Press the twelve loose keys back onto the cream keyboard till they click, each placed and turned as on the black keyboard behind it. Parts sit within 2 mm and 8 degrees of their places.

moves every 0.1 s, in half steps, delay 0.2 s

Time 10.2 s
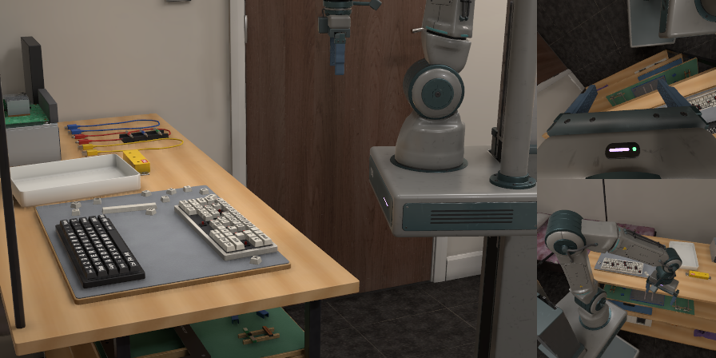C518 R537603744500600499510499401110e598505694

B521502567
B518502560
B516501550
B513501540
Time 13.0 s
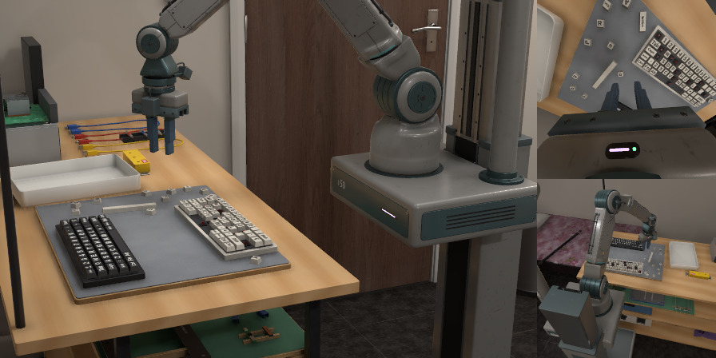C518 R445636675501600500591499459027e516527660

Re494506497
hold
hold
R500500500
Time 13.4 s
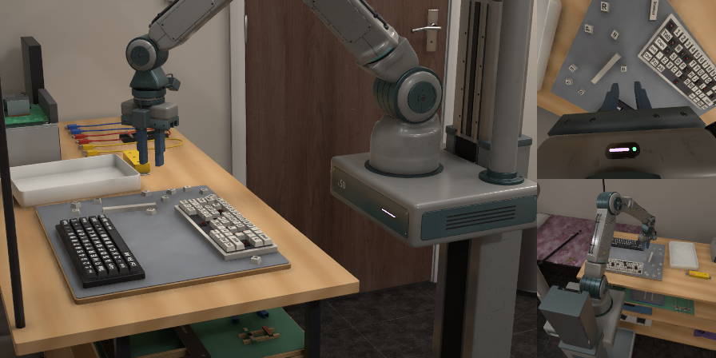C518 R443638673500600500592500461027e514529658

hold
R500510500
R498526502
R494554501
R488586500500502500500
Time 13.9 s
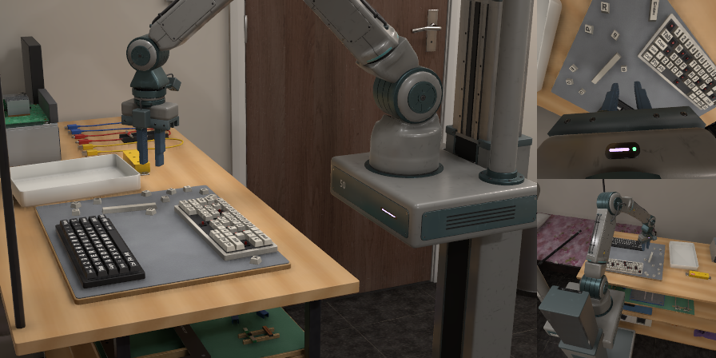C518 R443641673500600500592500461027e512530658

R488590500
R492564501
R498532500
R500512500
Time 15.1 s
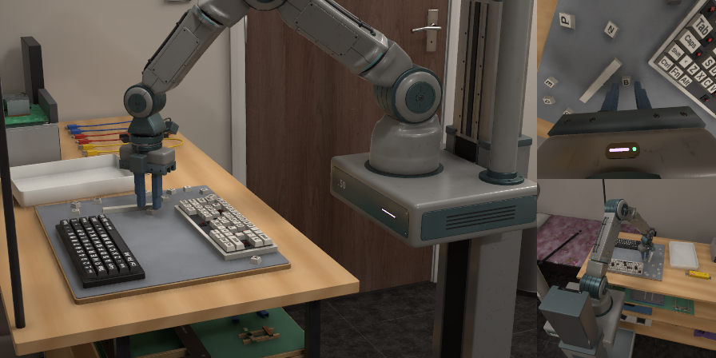C518 R441664673500600500591500459027e501543658

R500506500
R500502500
R500500500500500500473
hold
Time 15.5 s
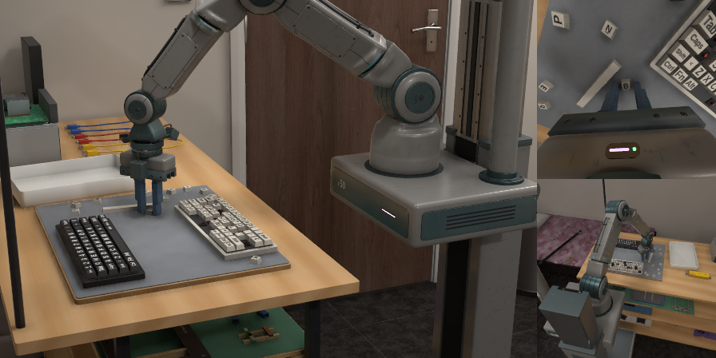C518 R441666673500600500591500458027e500544658

hold
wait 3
R500484500
R502466498500502500500
R515448490500508500500
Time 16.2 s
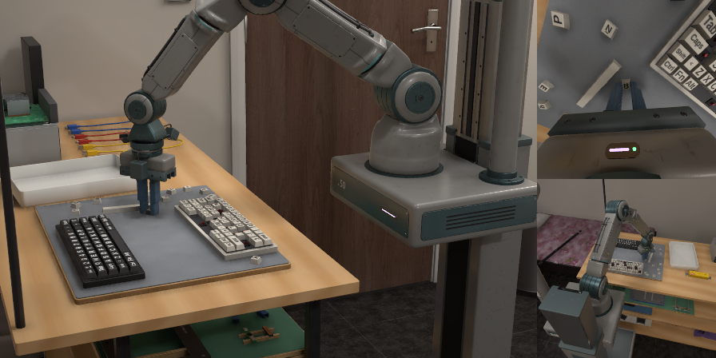C518 R441665673500600500591500458015e501543658

R531442478500518500500e544458474
R552456463500532500500
R570476449500542500500
R583492441500550500500
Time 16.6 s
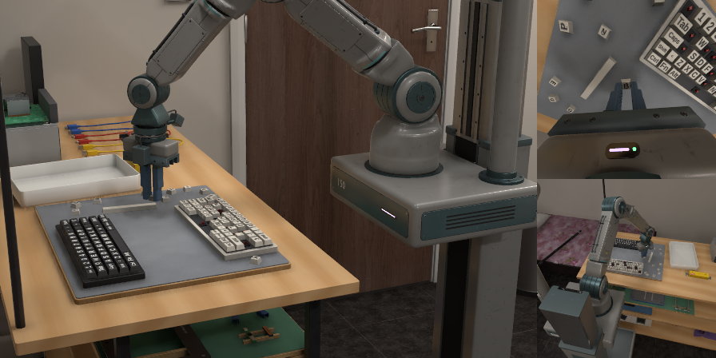C518 R445654670499600500586500449015e510534654

R587500437500554498500
R583506441498550498500
R572512447498544500500
R554518463500534500500
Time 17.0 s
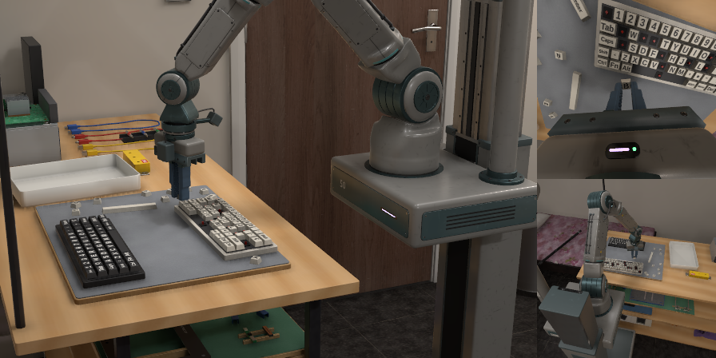C518 R466653656500600500558500418015e522528645

R536520475500522500500
R516514488
hold
R500500500500500498500
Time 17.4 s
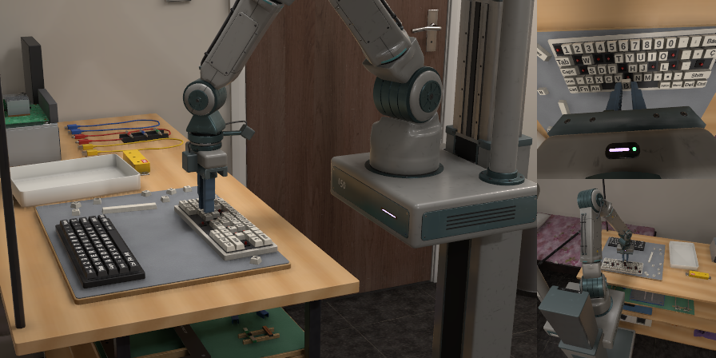C518 R474657650500600500542500409015e526527641

hold
R500500500500500500500
hold
R499504504
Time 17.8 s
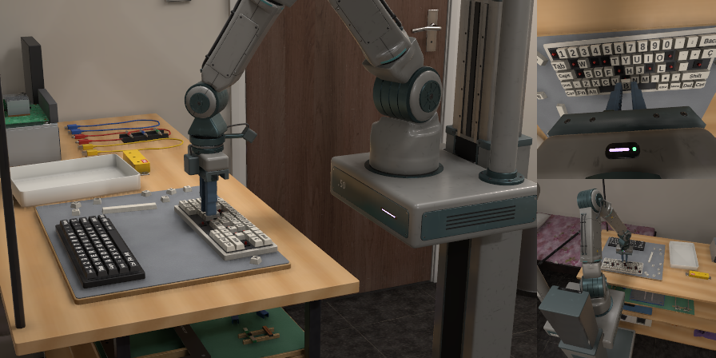C518 R474657650500600500542500409015e526527641

R499510504
R500512502e493508493
R500512500
R500510500
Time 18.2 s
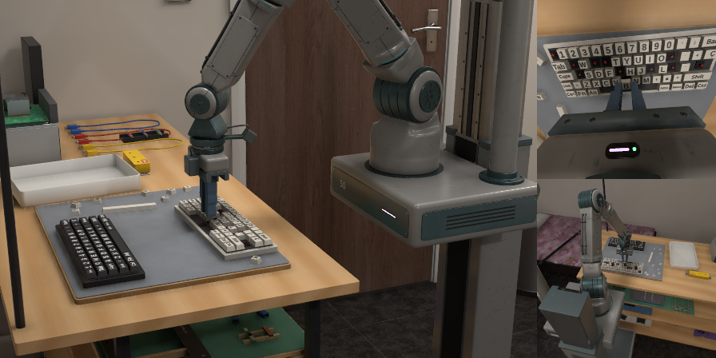C518 R474658651500600500542500409015e525528640

R500506502500502500510
R500502500500502500507
hold
hold
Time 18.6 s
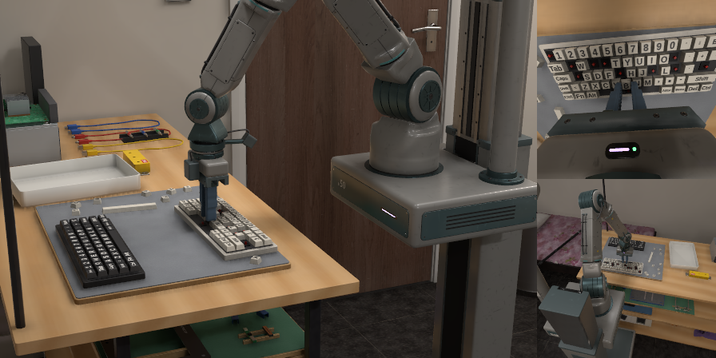C518 R474660651500600500541500409025e524529640

hold
R504494503
R508486503
hold
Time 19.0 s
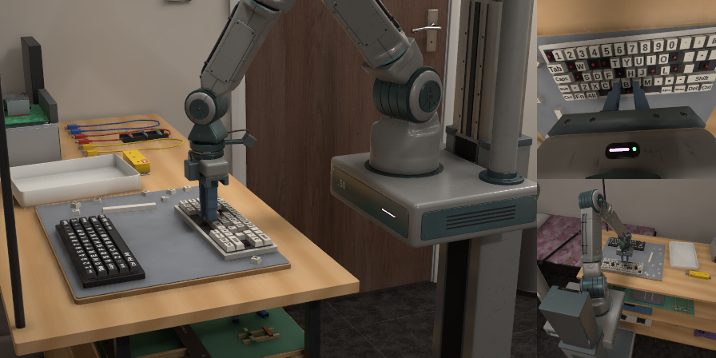C518 R475659651500600500541500409022e524529640

hold
hold
hold
R500498502500500500477
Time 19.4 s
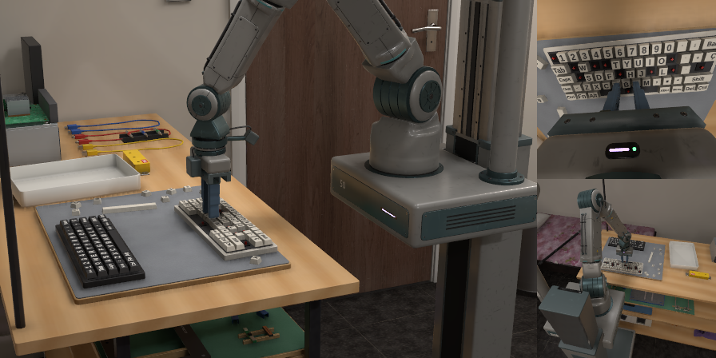C518 R475658651500600500541500409022e525528640

hold
R500500500
hold
hold
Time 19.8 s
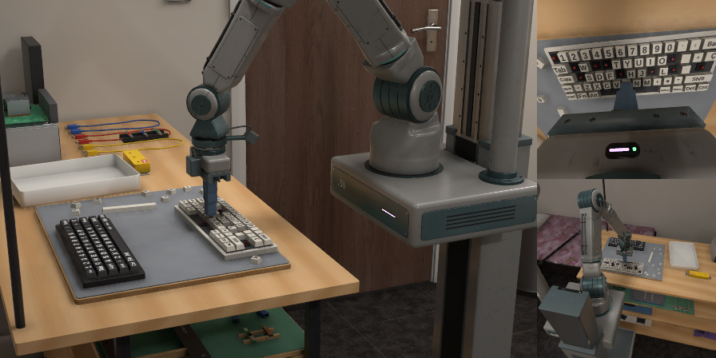C518 R475658651500600500541500409000e525528640

R500510500
R502520502
R500526502
R500528502
R500528500
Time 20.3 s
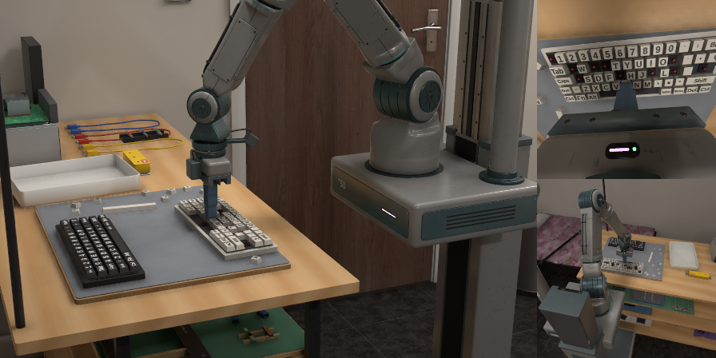C518 R475660651500600500541500409000e524529641

hold
hold
R500500500
R497476504500500500527
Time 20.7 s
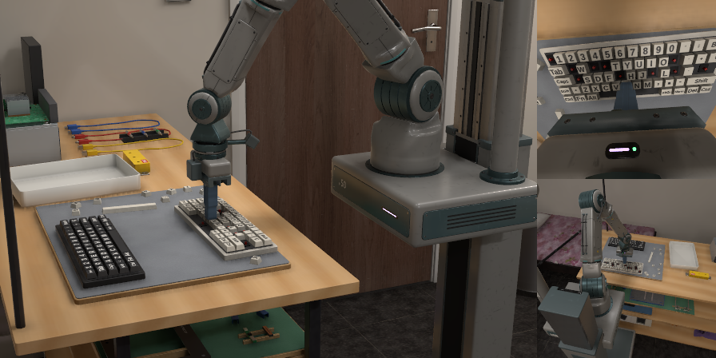C518 R475660651500600500541500409000e523529641

R482464514500502500500
R464466525500504500500
R434476539500508500500
R412482555500510500500e454528512
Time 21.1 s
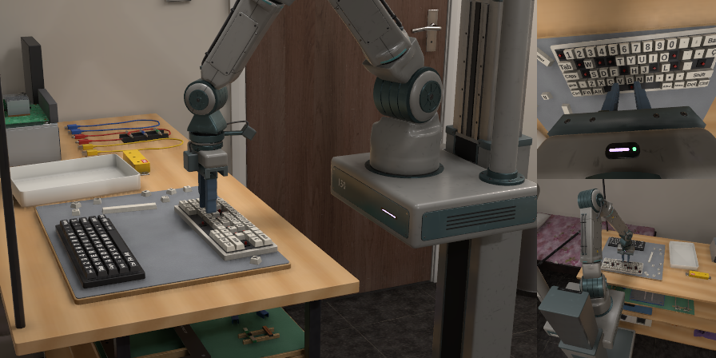C518 R471654654500600500540500408027e525527642

R396486567500512500500e440542514
R390492570500514500500
R387498571500514500500
R387502571500514502500
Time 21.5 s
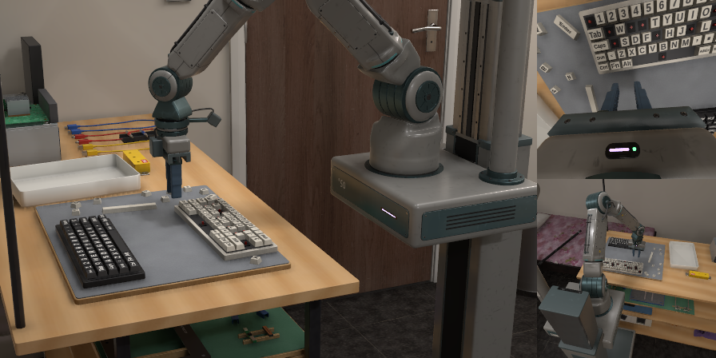C518 R446651669501600500530500405027e513535646

R385508571500514502500
R388514569502514502500
R396520565502514502500
R410524556500512502500
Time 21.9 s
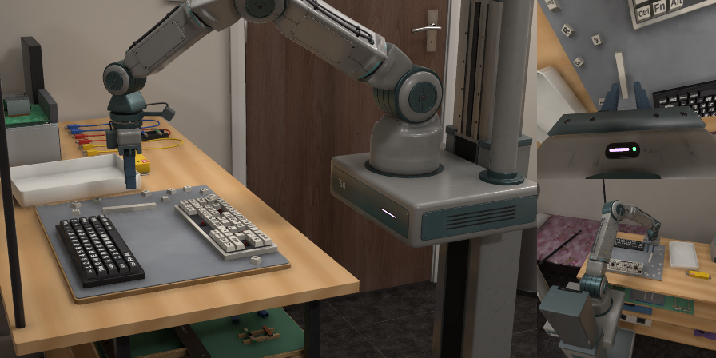C518 R421653683500600500520500402027e496551655

R432526543500508502500
R456526526500506502500
R479516509
hold
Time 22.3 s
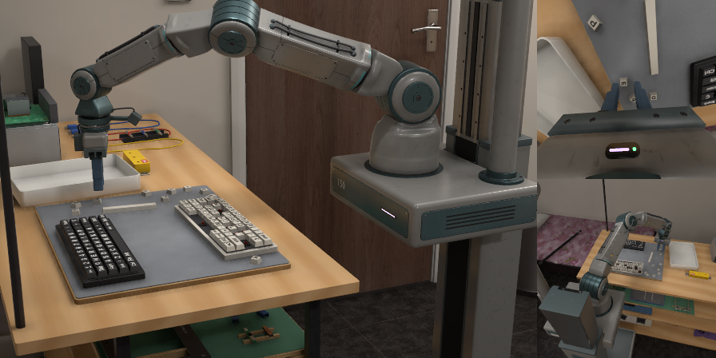C518 R409658691500600500514500401027e486567665

hold
R500498500500500500500
hold
hold
